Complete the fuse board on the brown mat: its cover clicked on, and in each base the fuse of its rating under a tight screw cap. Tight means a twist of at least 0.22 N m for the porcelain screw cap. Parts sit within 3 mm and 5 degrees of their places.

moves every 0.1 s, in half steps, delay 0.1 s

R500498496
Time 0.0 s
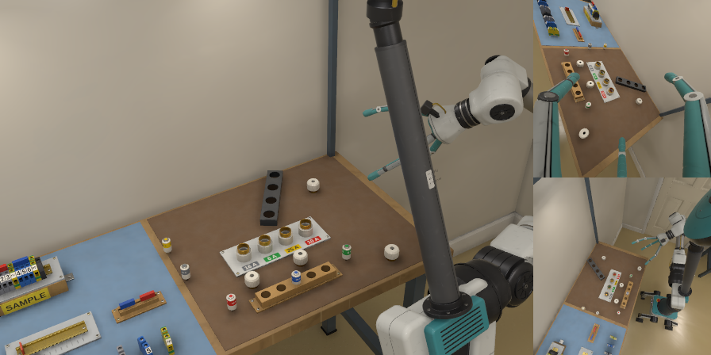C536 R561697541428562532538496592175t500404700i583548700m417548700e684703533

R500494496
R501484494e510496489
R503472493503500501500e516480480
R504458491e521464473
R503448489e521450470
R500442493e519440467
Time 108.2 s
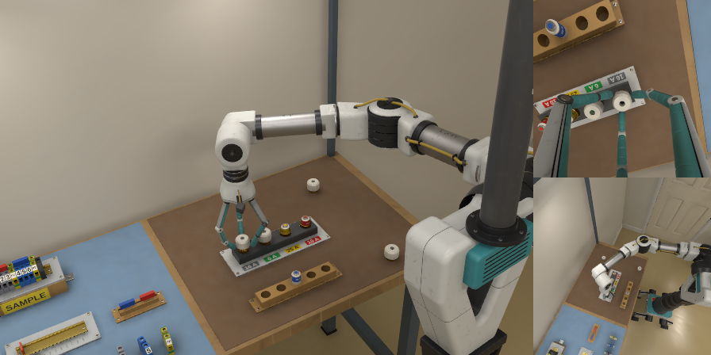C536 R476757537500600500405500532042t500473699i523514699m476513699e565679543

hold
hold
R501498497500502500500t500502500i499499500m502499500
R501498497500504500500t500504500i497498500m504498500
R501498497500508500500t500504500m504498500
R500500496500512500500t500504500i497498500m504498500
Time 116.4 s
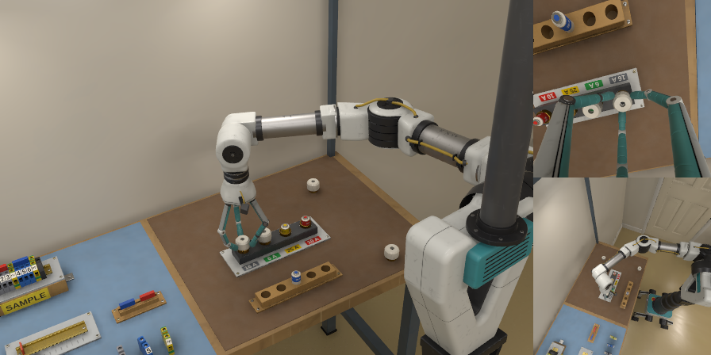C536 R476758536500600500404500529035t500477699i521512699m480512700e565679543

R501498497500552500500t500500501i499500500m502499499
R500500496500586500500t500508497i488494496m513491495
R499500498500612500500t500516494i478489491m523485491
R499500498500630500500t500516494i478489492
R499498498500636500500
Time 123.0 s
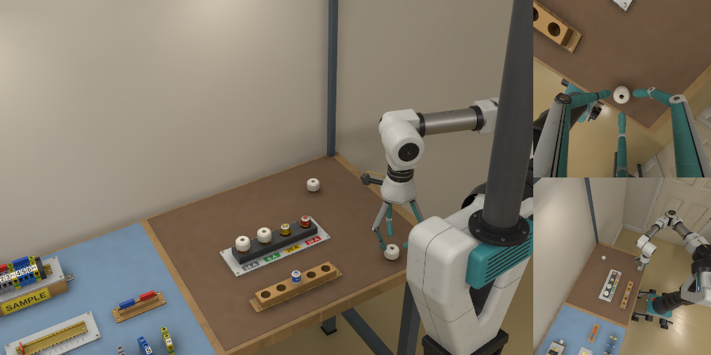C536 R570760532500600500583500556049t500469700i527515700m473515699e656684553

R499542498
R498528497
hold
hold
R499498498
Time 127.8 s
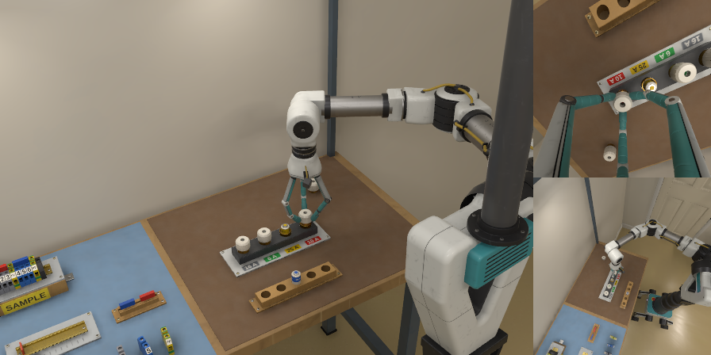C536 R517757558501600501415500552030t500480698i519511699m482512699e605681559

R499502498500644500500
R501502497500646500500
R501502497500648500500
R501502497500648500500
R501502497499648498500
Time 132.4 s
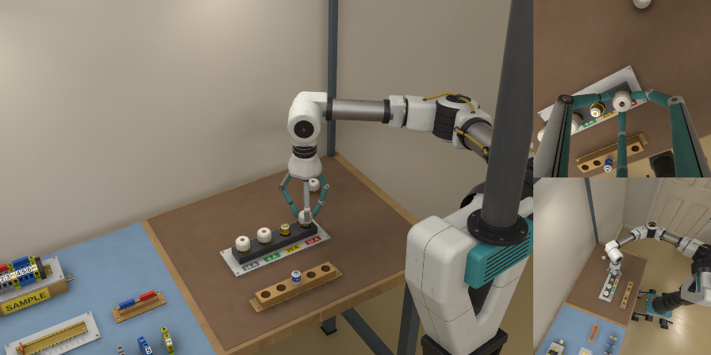C536 R517757558500600500593500462038t500475699i522514699m478513699e606687558

R498498497500352500500
R499496498500352500500t500499500i501500500m499500500
R501496497500350500500
R501496497500350500500
R501498497500350500500
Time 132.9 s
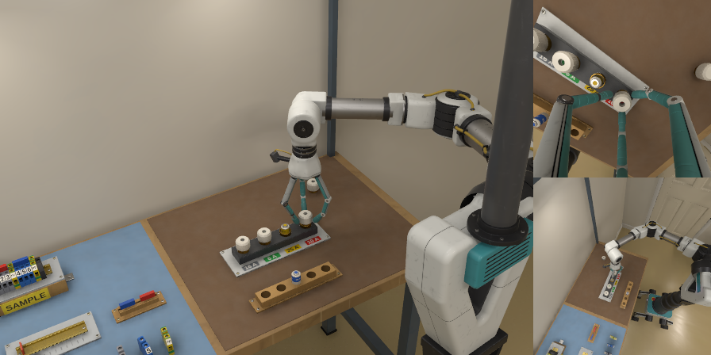C536 R517757558500600500576500565042t500473699i523514700m476513699e606685559

R501498497500350500500
R499498498500350500500
R499496498500350500500
R498496497500350500500
R500498496500350500500
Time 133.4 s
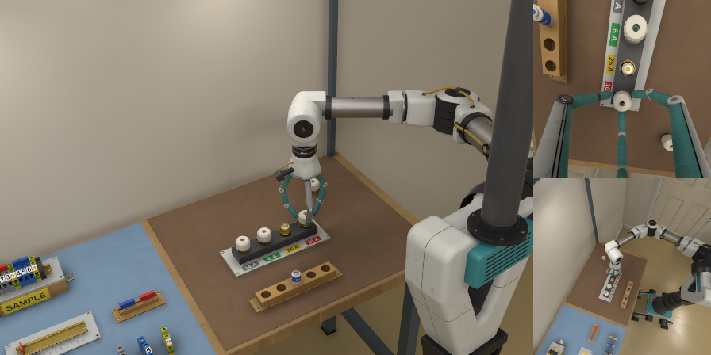C536 R517757558500600500476500597042t500473699i523514700m476513699e606683559

R500498496500350500500
R501498497500376500500
R499496498500424500500
hold
R499498498
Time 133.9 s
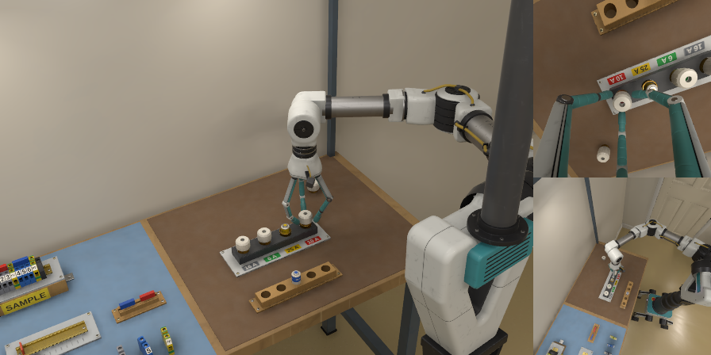C536 R517757558500600500407500536042t500473699i523514700m476513699e606682559

R501498497500498500500
R501498497
hold
Rt500503500i498498500m502499500
R499498498500502500500t500505500i496497500m504498500
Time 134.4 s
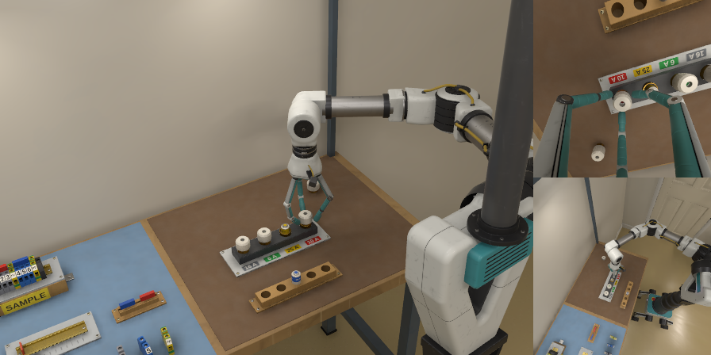C536 R517757558500600500405500532042t500473699i523514700m476513699e606682559

R499498498500504500500t500505500i496497500m504498500
R498498497500508500500t500505500i496498500m504498500
R500498496500514500500t500501500i499499500m501500500
R501498497500532500500t500507498i491495497m508495497
R501498497500554500500t500513495i483491494m516491494
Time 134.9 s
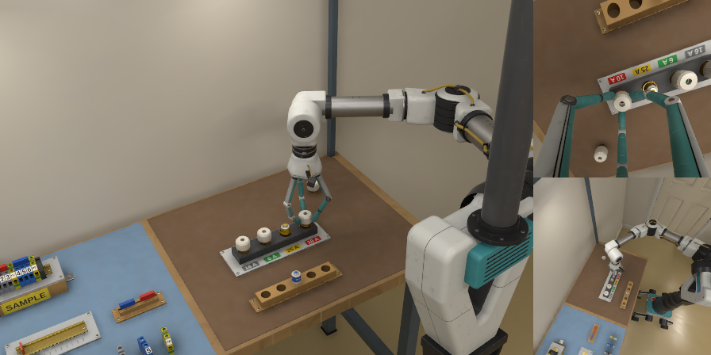C536 R517757558500600500407500537034t500477700i520511700m480512700e606682559

R499498498502586499500t500514496i482491494m517489494
R499498498502616499500m515489495
R498496497500634500500
R499498498500642500500
R501498497500644500500t500513496i483492494e503502501
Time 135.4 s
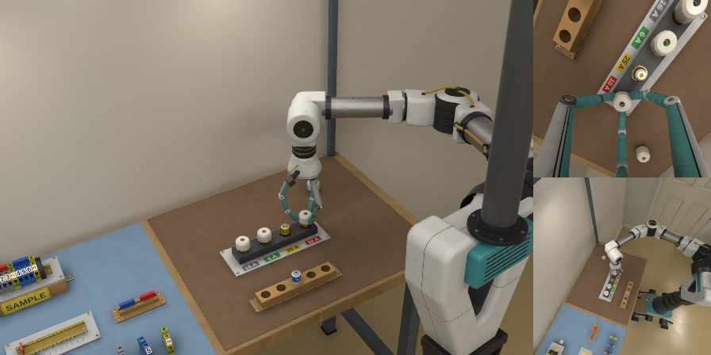C536 R517757558500600500456500590031t500479699i519510699m481511699e606683559

R501498497500644500500
R501496497500644500500
R501498497500644500500
R501498497500644500500
R501496497502646499500
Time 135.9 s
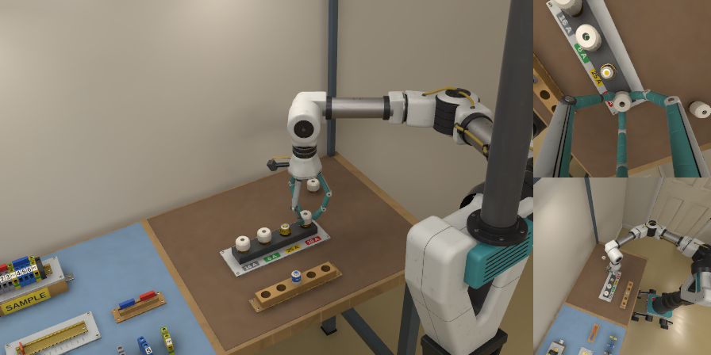C536 R517758558500600499557501582030t500479699i519510699m481511699e606684559

R501496497502646499500
R501498497500644500500
R501498497500644500500
R501496497500644500500
R500496496500644500500
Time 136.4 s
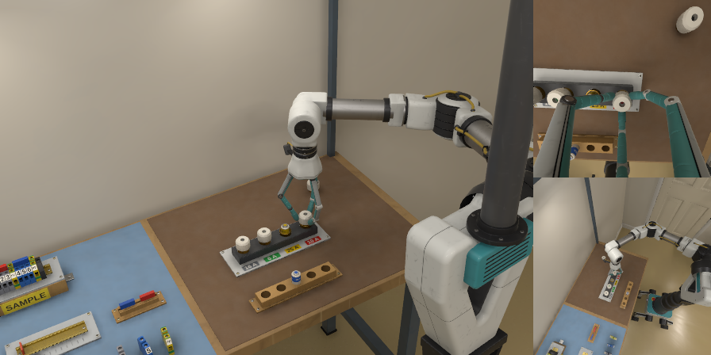C536 R517758558500600500600500491030t500479699i519510699m481511699e606686559

R500496496500644500500
R500496496500644500500
R500498496500644500500
R500496496500644500500
R500496496500646500500
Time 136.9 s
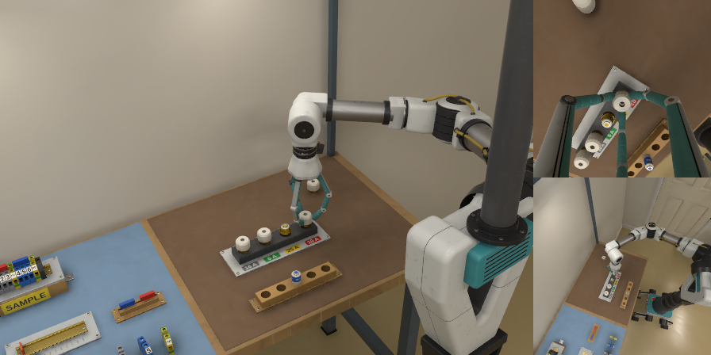C536 R517758558500600500540500409030t500479699i519510699m481511699e606688558

R498496497500646500500
R498496497500644500500
R498496497500644500500
R499496498500644500500t500514495i480491493m518488493
R499496498500644500500t500512496i483492494m515489494
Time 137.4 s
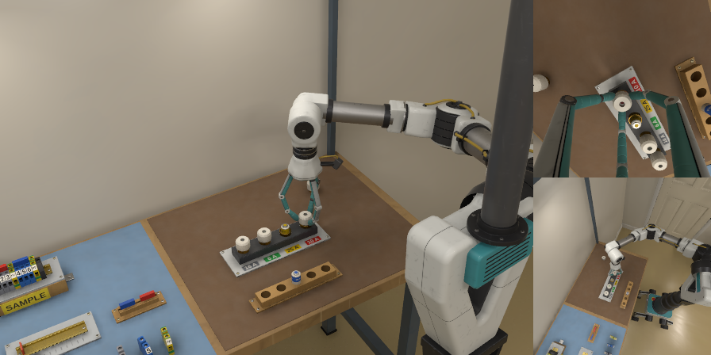C536 R517758558500600500431500427030t500479699i519510699m481511699e606692557

R499496498500636500500
R499496498500598500500
hold
R499496498500518500500
Rt500513497i481492494m516489494
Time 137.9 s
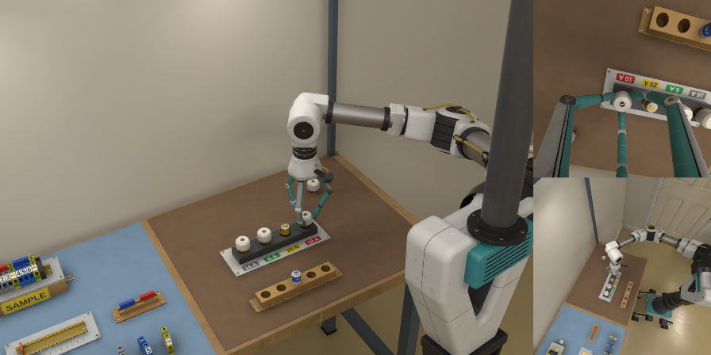C536 R517758558500600500402500482031t500479699i519510699m481511699e605694557

Rt500515496i479490493m519488493
Rt500517495i477489491m521486492
Rt500509497i488494496m511493496
R499496498502498499500t500500499i500500501m499500500
R498496497502470499500t500499500i501501500m499501500
R500496496500424500500t500499500i501501500m498501500
R501496497500382500500t500498500i501501499m498501500
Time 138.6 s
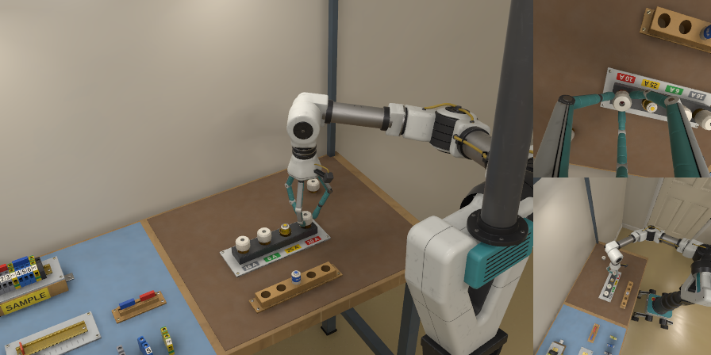C536 R517758558500600500403500474034t500477699i520512700m480511699e605694557

R501498497500360500500t500498500i502501500m498501500
R501498497502352499500
R501498497500350500500i502501500m499501500
R501498497500350500500t500499500i502501500m499501500
R499496498500350500500
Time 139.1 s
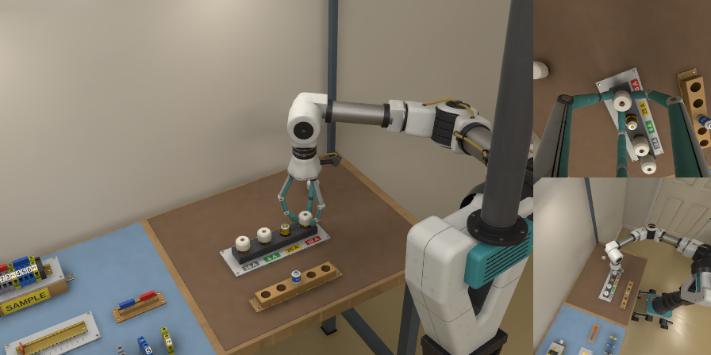C536 R517758558500600500472500404039t500474699i522513699m477513699e606691558

R499498498502350499500
R499498498500350500500t500499501
R500498496500350500500
R501496497500350500500
R501496497500350500500
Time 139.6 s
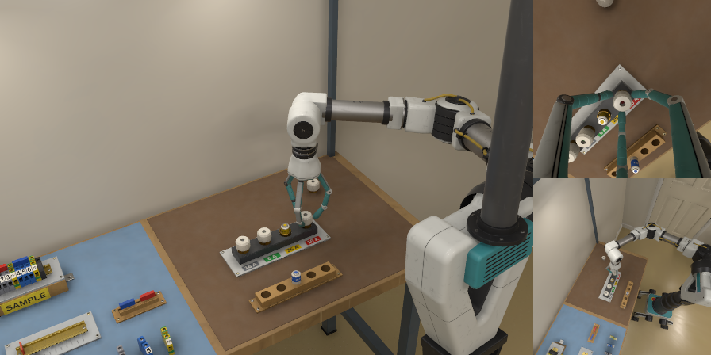C536 R517758558500600500573500432041t500473700i523514699m477513699e606688558

R501498497500350500500
R501498497500350500500
R499496498501350502500
R499496498500350500500
R499498498500350500500
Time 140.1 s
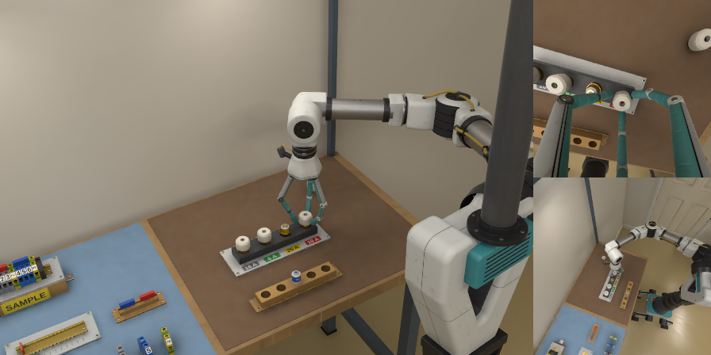C536 R517758558500600500594500535041t500473700i523514699m477513699e606686559

R501498497500350500500
R500498496500350500500
R501496497500350500500
R499496498500350500500
R499496498500350500500
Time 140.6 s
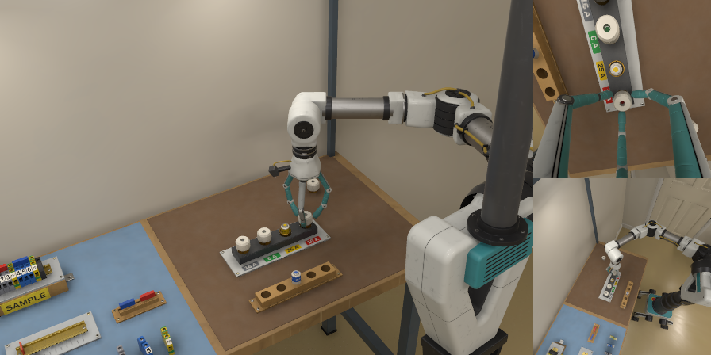C536 R517758558500600500511500599041t500473700i523514699m477513699e606684559

R501498497500350500500
R500498496500350500500
R500498496500350500500
R498498497500376500500
R499498498500424500500
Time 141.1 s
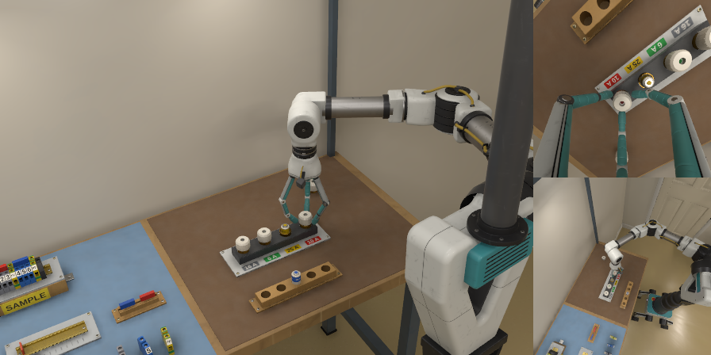C536 R517758558500600500416500555041t500473700i523514699m477513699e606682559

hold
hold
hold
hold
Rt500506500i496498500m504498500
R501496497500504500500
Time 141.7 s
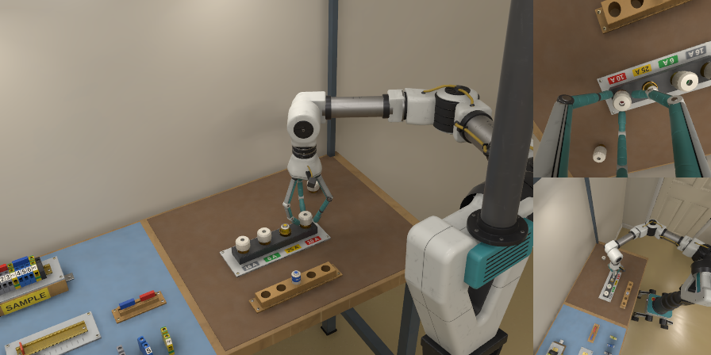C536 R517758558500600500406500534041t500473700i523513699m477513699e606682559

R501496497500508500500t500506500i496498500
R500496496500514500500t500500499i496498500m504498500
R498498497502530499500t500508497i491495497m508495497
R498498497502552499500t500515495i482490494m517489494
R499498498500586500500t500521493i476487490m523485490
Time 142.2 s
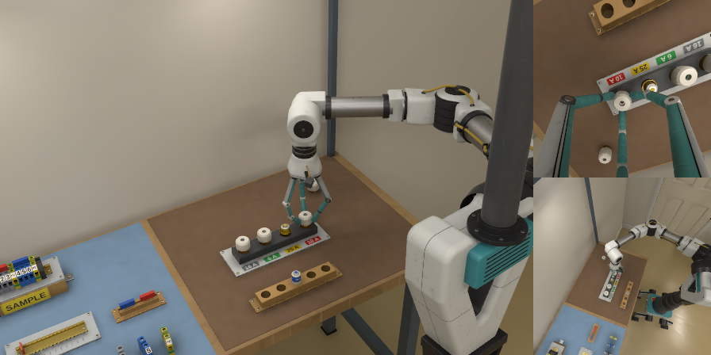C536 R517758558500600500411500545032t500478699i519511699m481512699e606682559

R499498498500614500500
R499498498500630500500
R499496498500636500500e504504500
R501496497500638500500
R501496497500640500500
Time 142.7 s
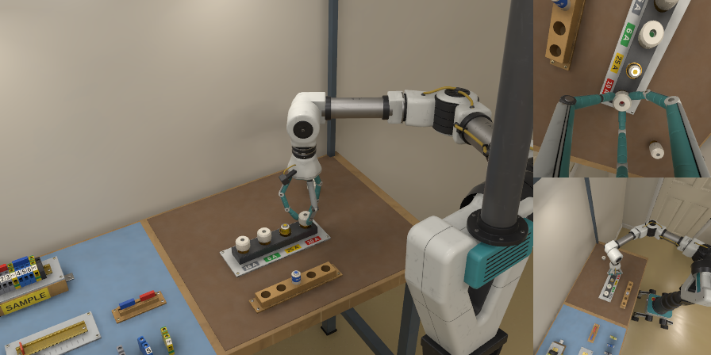C536 R517758558500600499475501597030t500479699i518510699m482511699e605683559

R501498497500640500500
R499496498502640499500
R501496497502640499500
R499496498502638499500
R501496497500638500500
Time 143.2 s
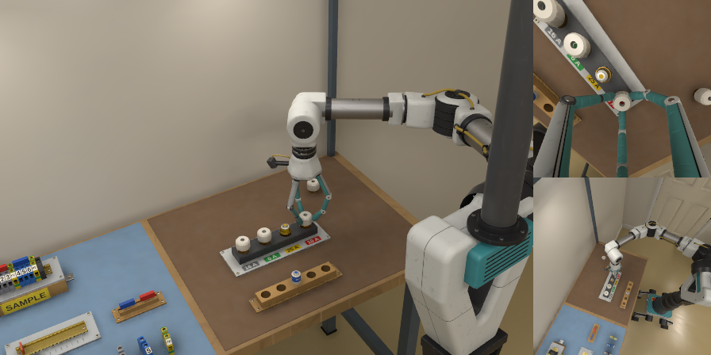C536 R517758558500600500577500564030t500479699i518511699m482511699e606685559

R501496497500640500500
R501496497500640500500t500519495i477488491m522484491
R501496497500640500500
R500496496502638499500
R500496496502640499500
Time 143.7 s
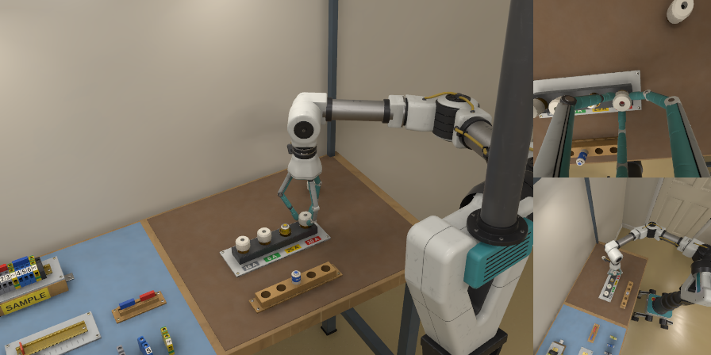C536 R517758558500600499597500477030t500479699i518511699m481511699e606687559

R498498497500640500500
R500498496500640500500
R500496496500638500500
R498496497500638500500
R498496497500640500500e499506498
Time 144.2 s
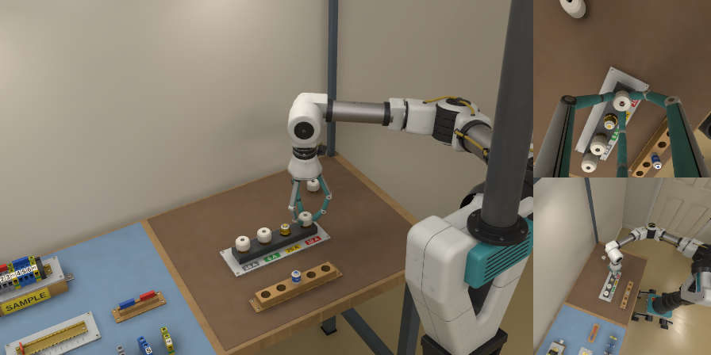C536 R517758558500600500531500405030t500479699i519510699m482512699e606689558

R501498497500640500500
R501498497500640500500t500519494i472492491m517480491
R501496497500632500500i471497491m515475491
R500496496500596500500i470502491m512471491
Ri469506491m512469490
